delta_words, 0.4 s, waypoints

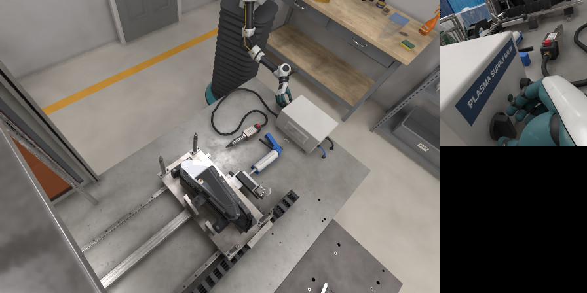R 570 1117 998, 54 56 -63, -73 -6 -68, 30, tips 15 24 125, 21 69 126, 4 69 126, -13 70 122, -27 72 109. Base. Camera 1182, 10 86 50, 99 -11 0

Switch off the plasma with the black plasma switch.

R left 40 up 65 away 45 tipaway 0 open 40t500480500i500520499m500519500r500521500l500518499
